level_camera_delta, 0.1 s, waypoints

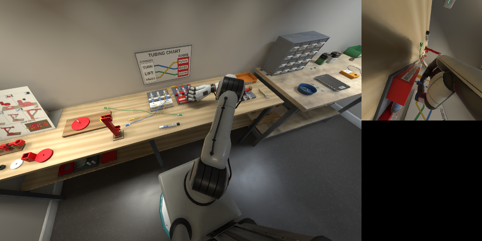R 51 664 764, -77 30 56, -59 0 -81, 0, tips 26 52 154, 26 79 156, 9 64 89, -14 61 79, -31 59 72. Base. Camera 1589, 0 81 59, 100 0 0

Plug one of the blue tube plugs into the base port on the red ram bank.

R499502500500500500500t503514494i502487493m500500500r500500500l501500500 B500500500
